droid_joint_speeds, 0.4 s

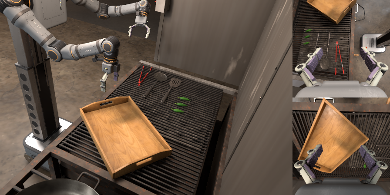R joints 40 -10 76 -9 -116 3, 587 -146 206, 0 0 -100, 0 100 0, 106. L joints 22 51 89 92 -97 103, 515 327 294, 16 -65 -74, -99 -9 -13, 106. Torso joints 876. Camera 1083 -987 869, -26 76 -59, 91 40 11

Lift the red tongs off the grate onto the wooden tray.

[0.00, 0.00, 0.00, 0.00, 0.00, 0.00, 0.00, 0.13, -0.24, -0.08, -0.08, -0.13, 0.24, 0.00, 0.000]
